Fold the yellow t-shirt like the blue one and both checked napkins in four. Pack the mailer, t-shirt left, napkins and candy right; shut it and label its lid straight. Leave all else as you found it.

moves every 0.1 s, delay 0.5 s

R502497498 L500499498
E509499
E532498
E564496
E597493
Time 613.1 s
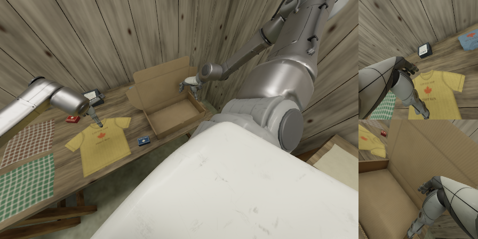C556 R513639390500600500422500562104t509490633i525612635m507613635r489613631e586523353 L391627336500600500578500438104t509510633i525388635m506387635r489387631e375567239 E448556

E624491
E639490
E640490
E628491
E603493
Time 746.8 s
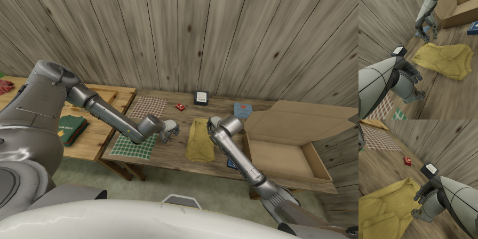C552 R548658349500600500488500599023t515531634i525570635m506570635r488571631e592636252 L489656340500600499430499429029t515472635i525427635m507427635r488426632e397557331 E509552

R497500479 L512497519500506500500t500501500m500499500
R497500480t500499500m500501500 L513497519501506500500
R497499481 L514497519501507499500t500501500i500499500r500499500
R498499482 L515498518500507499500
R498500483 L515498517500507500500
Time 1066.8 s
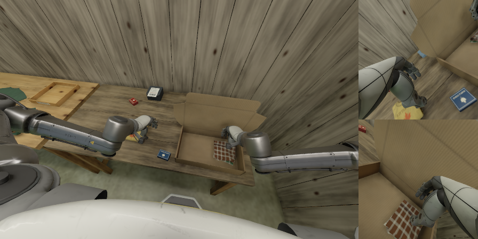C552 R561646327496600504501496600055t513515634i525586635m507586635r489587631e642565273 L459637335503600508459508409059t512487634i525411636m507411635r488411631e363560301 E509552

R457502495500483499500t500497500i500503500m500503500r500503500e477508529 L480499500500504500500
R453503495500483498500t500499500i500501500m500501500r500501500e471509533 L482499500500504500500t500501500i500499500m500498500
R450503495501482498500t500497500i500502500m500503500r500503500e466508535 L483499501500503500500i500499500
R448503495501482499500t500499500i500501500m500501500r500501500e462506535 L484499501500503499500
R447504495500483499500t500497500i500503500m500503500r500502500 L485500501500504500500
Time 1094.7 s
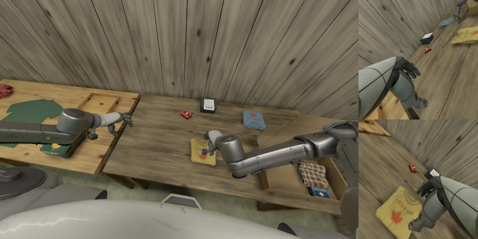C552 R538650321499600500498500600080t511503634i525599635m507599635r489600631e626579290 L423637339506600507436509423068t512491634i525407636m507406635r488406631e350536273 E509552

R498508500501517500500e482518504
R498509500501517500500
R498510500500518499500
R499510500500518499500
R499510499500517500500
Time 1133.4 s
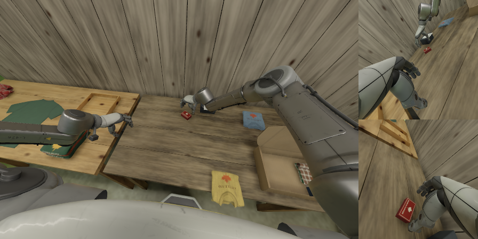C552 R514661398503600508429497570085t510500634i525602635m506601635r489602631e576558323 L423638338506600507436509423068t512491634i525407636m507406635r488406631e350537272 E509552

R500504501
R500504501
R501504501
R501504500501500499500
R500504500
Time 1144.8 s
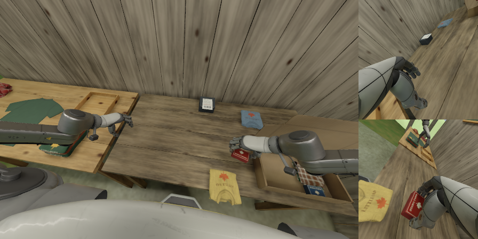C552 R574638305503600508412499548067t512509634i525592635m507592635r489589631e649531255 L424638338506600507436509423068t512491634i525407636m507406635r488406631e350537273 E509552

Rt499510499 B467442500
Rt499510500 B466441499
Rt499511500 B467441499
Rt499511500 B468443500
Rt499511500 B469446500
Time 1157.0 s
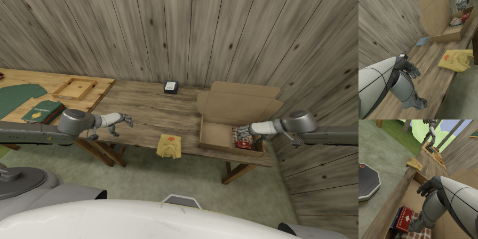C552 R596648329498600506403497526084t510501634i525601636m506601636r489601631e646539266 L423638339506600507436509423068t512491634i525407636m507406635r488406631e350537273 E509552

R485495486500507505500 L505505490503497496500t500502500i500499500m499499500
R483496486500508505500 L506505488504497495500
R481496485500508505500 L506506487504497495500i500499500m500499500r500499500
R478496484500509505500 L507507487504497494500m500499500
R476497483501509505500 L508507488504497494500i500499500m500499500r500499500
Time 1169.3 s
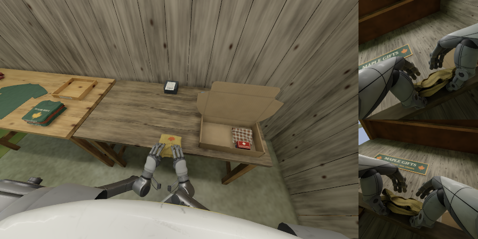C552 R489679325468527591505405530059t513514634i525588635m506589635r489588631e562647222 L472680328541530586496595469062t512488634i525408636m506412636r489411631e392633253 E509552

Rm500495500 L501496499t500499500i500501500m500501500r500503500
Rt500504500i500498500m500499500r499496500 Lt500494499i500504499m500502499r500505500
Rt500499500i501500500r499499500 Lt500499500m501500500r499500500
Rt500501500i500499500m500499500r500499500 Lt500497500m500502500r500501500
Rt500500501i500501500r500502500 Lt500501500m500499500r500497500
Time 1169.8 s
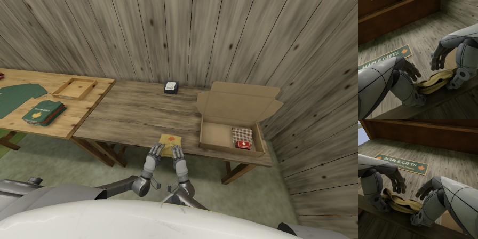C552 R490678325468527591504405530050t513518634i525582635m506584635r489583631e563647221 L472678328541530586495595469049t513482634i525415636m506418636r489418631e390632253 E509552

Rt500501500 Lt500501500
Lm500499500
hold
Rt500502500i500498500m500498500r500498500 Lt500498500i500501500m500502500r500502500
Rt500505500m500499500r500495500 L500500498t500496500m500501500r500505500
R501500499t500501500i500499500r500499500 Lt500500501i500499500r500501500
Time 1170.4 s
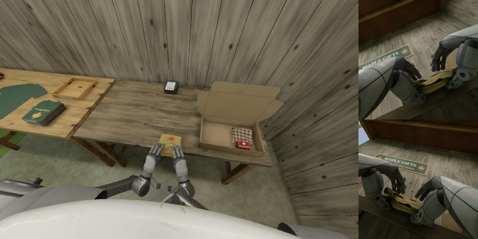C552 R490677325468527591505405530044t514520634i525580635m506581635r489580632e563647221 L472677328541530586496595469042t514478634i525419635m506420635r489420631e390632253 E509552

Rt500502500i500497500m500497500r500498500 L500501498t500498500i500502500m500503500r500502500
R501500499t500504499i500498500m500499500r500496500 Lt501497500i500504500m500505500r500503500
R501501499t500500501i500500501r500499500
Rt500502500i500498500m500498500r500497500 L500500499t501496500i500503500m500504500r500504500
R500500498t500503500i500495500m500495500 L500501499i500503500
R500501498t501505500i500493500r500496500 Lt501496500i500503500m500503500r500503500
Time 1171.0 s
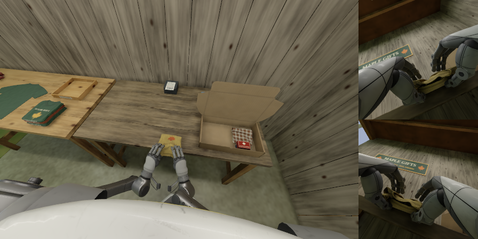C552 R490678325468527591505405530040t514524634i525580635m506580635r488579632e563647221 L472678328541530586496595469042t514478634i525419635m506420635r489421631e390632252 E509552

Rm500495500 L501500498i500503500
R501500499t501507499i500496499m500498500r500495500 L500501498t501496500i500503500m500504500r500504500
R501501499t501516496i499492498m500496499r500494500 Li500503500
Rt502521493i499488496m500494498 Lt501496500i500503500m500504500r500504500
R501500499t501517494m500494498r500497500 L500500499i500503500
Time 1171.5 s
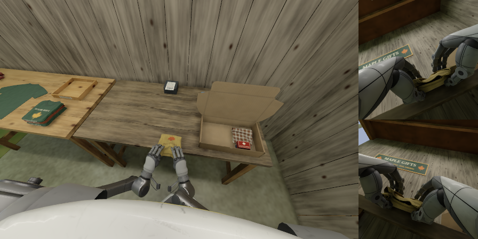C552 R490678325468527591505405530031t515527634i525575636m506575635r488574632e563647221 L471678328541530586496595469030t515473634i525425635m506427635r489426631e390632252 E509552

R501500498t500511496i499493498m500495499r500497500 L500501499i500503500
Rt500510496 Lt500494498m500502499r500504500
Rt500511496i499493498 Lt501486495i499506498m500504498r500504500
Rt500511496i499492498m500496499r500498500 Lt502481494i499509497m500506498
Rt500510497 Lt501486496r500502500
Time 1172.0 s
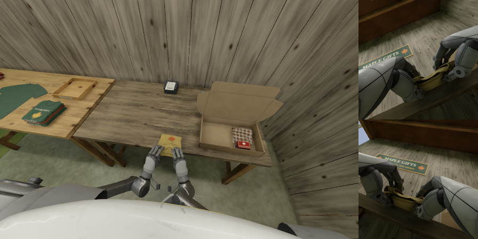C552 R490679325468527591505405530008t517542631i524565634m506568634r489567632e562647221 L471679328541530586496595469020t516467634i525430635m506432635r489432631e390633252 E509552

Rt500508498i500494499m500497500 Lt500488496
Rt500506499i500495499m500498500r500498500 Lt500487496i499508498m500505499r500502500
Rt500503499i500497499 Lt501487495
Rt499501500r500498499 Lt501486495m500506498r500502500
Rt499500500i500499500m500499500r500498499 Lt501486495i499509497m499507498r500502500
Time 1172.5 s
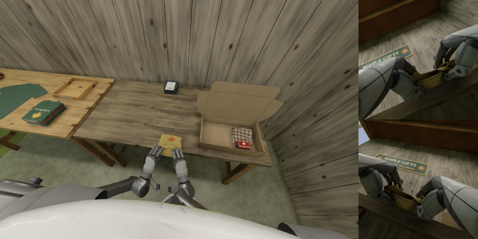C552 R490679325468527591505405530007t517542632i524564634m506566634r489564632e562647221 L471679328541530586496595469007t517458632i524435634m507435634r489436631e390633252 E509552

Rt499499500 Lt501486495
Rt499499500 Lt501485494r500502500
Ri500499500 Lt501485494i499509497
Rt500499501i500501500 Lt501485494
Rm501500500 Lt501485494
Rt500502500i500499500 Lt501485494m500507497
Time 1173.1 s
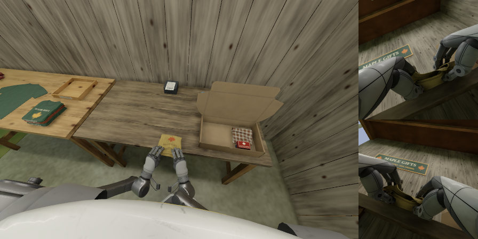C552 R490679325468527591505405530010t517539633i525564635m506566635r489561631e562647221 L471679328541530586496595469006t517458632i525436634m506436635r489439632e390633252 E509552

Rt501510497i499495498m500497499r500499500 Lt501485494
Rt502517494i499490497m499495498 Lt501485494
Rt502519493i499489497m499494498 Lt501485494
Rt501517494i499490497 Lt501485494
Rt501517493r500499500 Lt501485494
Rt502518493i498490496m500494498r500498500 Lt501485494
Rt502518493 Lt501485494
Rt502518493 Lt501485494
Rt502519493 Lt501485494
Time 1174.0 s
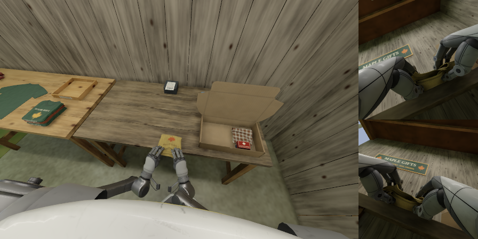C552 R490679325468527591505405530007t517541633i525562635m506564635r489561631e562647221 L471679328541530586496595469006t517458632i525436634m506436635r489439632e390633252 E509552

Rt502519493 Lt501485494
Rt502519493 Lt501485494
Rt502519493 Lt501485494
Rt502519493i498489496 Lt501485494
Rt502519493m500494498r500498500 Lt501485494
Rt502519493 Lt501485494
Rt502519493 Lt501485494
Rt502519492 Lt501485494
Rt502519492 Lt501485494
Rt502519492 Lt501485494
Rt502519493 Lt501485494
Rt502519493 Lt501485494
Rt502519493 Lt501485494
Rt502519492 Lt501485494
Rt502519492 Lt501485494
Rt502519492 Lt501485494
Rt502519493 Lt501485494
Rt502519493 Lt501485494
Rt502519493 Lt501485494
Rt502519492 Lt501485494
Rt502519492 Lt501485494
Rt502519492 Lt501485494
Rt502519493 Lt501485494
Rt502519493 Lt501485494
Rt502519493 Lt501485494
Rt502519492 Lt501485494
Rt502519492 Lt501485494
Rt502519492 Lt501485494
Rt502519493 Lt501485494
Rt502519493 Lt501485494
Rt502519493 Lt501485494
Rt502519492 Lt501485494
Rt502519492 Lt501485494
Rt502519492 Lt501485494
Rt502519493 Lt501485494
Rt502519493 Lt501485494
Rt502519493 Lt501485494
Rt502519492 Lt501485494
Rt502519492e509500508 Lt501485494
Rt502519492m499493497e518499520 Lt501485494
Rt502519493e522498528 L501499499t501485494
Rt502519493e521496532 Lt501485494
R501499500499499500500t502519493e519495533 Lt501485494
R501496501498499500500t502519493e513496518 L501495500499500501500t501485494
R501492502497500501500t502519493e508499500 L501491501497500501500t501485494
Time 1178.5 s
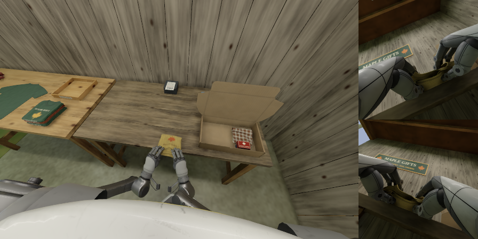C552 R490679325468527591505405530006t517541633i524562635m507564635r488559632e564647223 L471679328541530586496595470006t517458632i525436634m506436635r489439632e391633253 E509552

R501488502496500501500t502519492 L501488502496500500500t501485494
R501486503495500501500t502519492 L501486502496500501500t501485494e490494495
R502485504495500501500t502519492 L501484504496501501500t501484494
R502483505495500501500t502519493 L501482505495501501500t501484494
R502481506494500501500t502519493 L502481506494500501500t501484494i499510497
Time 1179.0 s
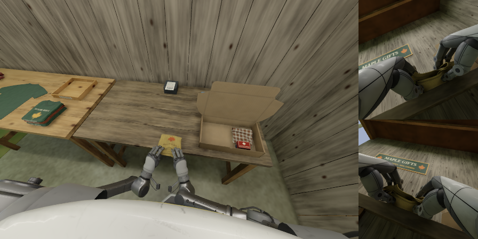C552 R490678325468529590505405532006t517541634i524562635m506564635r488559632e574645236 L471678328541531586495595468006t517458632i525436634m506436635r489439632e390632252 E509552

R502479506494500501500t502519493 L502479506494500501500t501484494
R503477507494500501500t502519492 L502477507494500500500t501484494
R503476508493500502500t502520492e506498499 L502475508494500501500t501483494i498509497r500501500
R503474509493500502500t502520492 L503473509493500501500t501483494
R504472511493500501500t502519493 L503471510493500501500t501483494
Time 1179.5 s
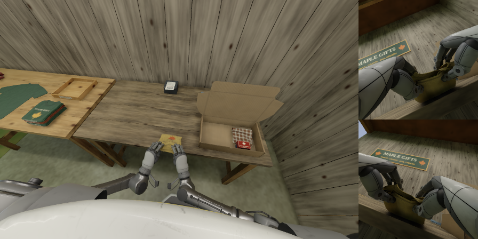C552 R490671327467537587506409541006t517541634i524562635m506564635r488559632e578645233 L472671330541540582493591459006t517458633i525436634m506436635r489440632e384628251 E509552

R506470511492500501500t502519493 L505470510493500501500t501483494i499510497r500502499
R507468511492500502500t502519492 L507469511493500501500t501483493m500507497
R508469512493500502500t502520492 L508469511493500501500t501482493
R509471512493499501500t502520492 L509470512493500501500t502482493m500508497
R510473511493499501500t502520492e521487537 L510473512494499501500t502482493
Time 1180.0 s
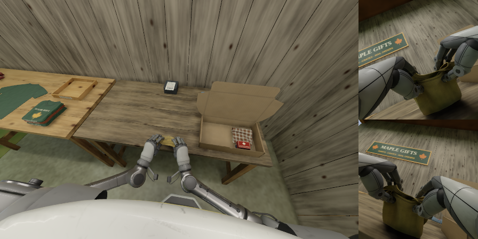C552 R491659332467547582508415552006t517541634i524562635m506563635r488559632e581644231 L473658335540551576491585448006t517459633i525436635m506437635r489440632e378624250 E509552

R510477510493500501500t502520492e519486535 L510476510494499501500t502482493
R513481509495500501500t502520492 L513481508495500501500t502481493
R515484506497500501500t502520492 L516484506t502481493
R518487504t502520492 L518487504499500500500t502481493i498510497
R521489504499500500500t502520492 L520489503499499500500t502481492i498510496
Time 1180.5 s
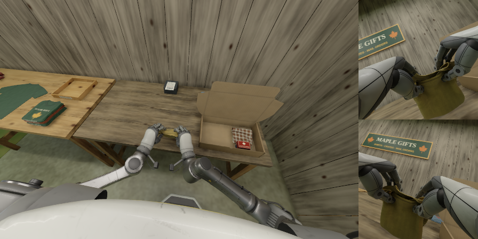C552 R495643339465557574510424564006t517541634i524562635m506563635r488559632e587642240 L476643342539562568489576436006t517459633i525437635m507437635r489441631e378624249 E509552

R520491504498500500500t502520492 L520491503t502481492r500502500e516508519
R518493503t502520492 L518493503499500500500t502481492e513506518
R511495501t502520492 L511496501t502481493e509504510
R504498499t502520492 Lt502481493e504501503
Rt502520492 Lt502480493
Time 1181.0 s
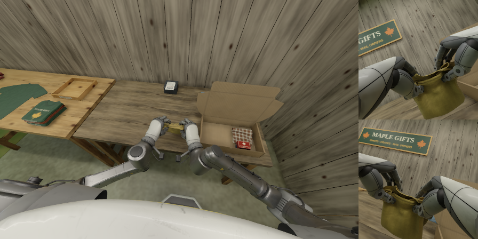C552 R503635343464562570511428569006t517541634i524562635m506563635r488559632e597635251 L484634345538567564489572431006t517459634i525437635m507438635r489441631e383627256 E509552

Rt502520492 Lt502480493
Rt502520492 Lt502480493
Rt502520492 Lt502480492
Rt502520492 Lt502480492
R500500500t502520492 Lt502480492m499508497
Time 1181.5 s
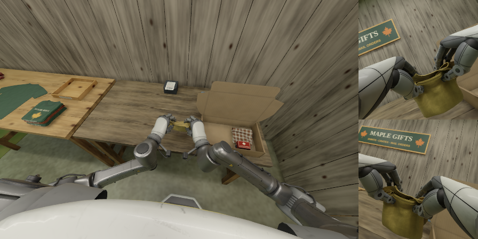C552 R509632344464563569511430570006t517541634i524562635m506563635r488559632e604631253 L490632346538568563489571430006t517460634i525438634m507438635r489442632e389630262 E509552

Rt502520492 Lt502481492
R500499499t502520492 Lt502481492
Rt502520492 Lt502480492
Rt502520492 Lt502480492
Rt502520492 Lt502480492
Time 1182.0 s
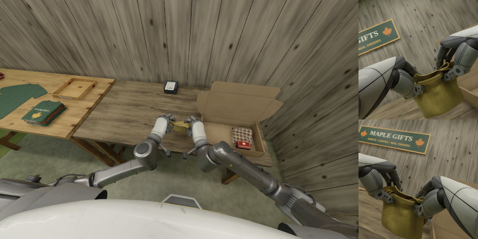C552 R509632344464563569511430570006t517541634i524562635m506563635r489559632e604631253 L490632346538568563489571430006t517459634i525437635m507438635r489442632e389630262 E509552

Rt502520492 Lt502480492
Rt502520492 Lt502480492
Rt502520492 Lt502480492
Rt502520492 Lt502480492
Rt502520492 Lt502480492
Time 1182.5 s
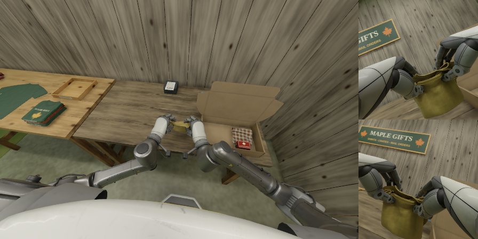C552 R509632344464563569511430570006t517541634i524562635m506563635r489559632e604631253 L490632346538568563489571430006t517459634i525437635m506438635r489442632e389630262 E509552

R502499499t502520492 L502499499t502480492
R511499498t502520492 L511498499t502480492
R521498498t502520492 L520498498t502480492
R528498498t502520492 L527498498499500501500t502480492
R530498498t502520492 L530498498t502480492e528511513
R531498499t502520492 L531498499t502480492e530511513
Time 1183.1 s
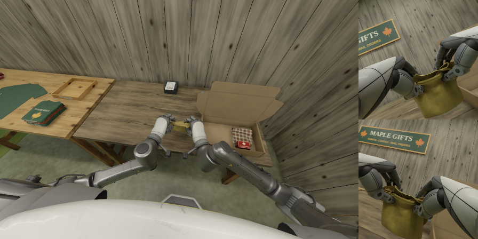C552 R509632344464563569511430570006t517541634i524562635m506563635r488559632e604631253 L490632346538568563489571430006t517459634i525437635m506438635r489442632e389630262 E509552

R532498499t502520492 L532498499t502480492e532511513
R533498499499500500500t502520492e525482487 L534498500t502480492e534510512
R535498500t502520492 L535497500t502480492e535508512
R535498501t502520492 L535498501t502480492e535506512
R535498502500501500500t502520492 L534499501t502480492e535505511
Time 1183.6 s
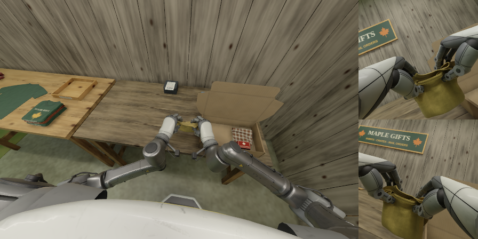C552 R520632344464563569511430570006t517541634i524562635m506563635r488559632e614626250 L501632346537569562488570430006t517459634i525437635m506438635r489442632e399635266 E509552

R534498503t502520492 L533498503499500499500t502480492e535503511
R533499504t502520492 L532498504t502480492e534502511
R531499505t502520492 L531498505t502480492e532500511
R529499506t502520492 L529499506500500500500t502480492e529499511
R525499507t502520492 L525499507t502480492e526497510
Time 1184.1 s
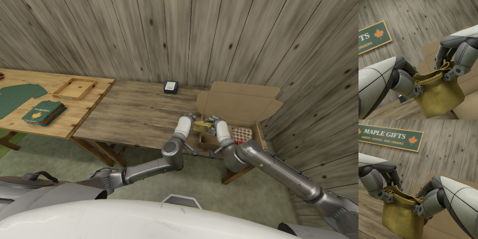C552 R538631344464564568511430571006t517541634i524562635m506563635r488559632e627615242 L519631347537569563488570430006t517459634i525437635m506438635r489442632e417640272 E509552

R522498508t502520492e512480503 L521498508t502480492e523497510
R518499509499500500500t502520492e511479509 L517498509499500500500t502480492e519496510
R514499511t502520492e508484510 L514499511t502480492
R511501513496501500500t502520492e507482517 L511501513496500500500t502480492
R509503515493500501500t502520492e508476525 L510503515494500501500t502480492
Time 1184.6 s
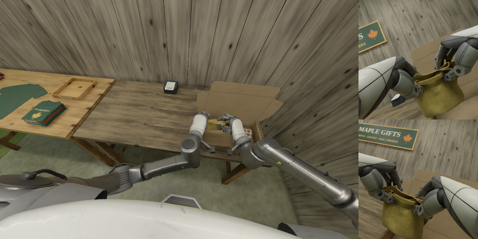C552 R556631347465564568511430571006t517541634i524562635m506563635r488559632e637605237 L537631350537569562489570429006t517459634i525437635m506438635r489442632e435641278 E509552

R509507518492500501500t502520492e507474528 L508508517493500501500t502480492
R508511519492500501500t502520492e503476530 L508511519492500501500t502480492
R507512518493500501500t502520492e501479529 L506513518492500501500t502480492
R505513516493500501500t502520492e499482528 L504513516493500501500t502480492
R503513513493500500500t502520492e498482527 L503513513493500501500t502480492
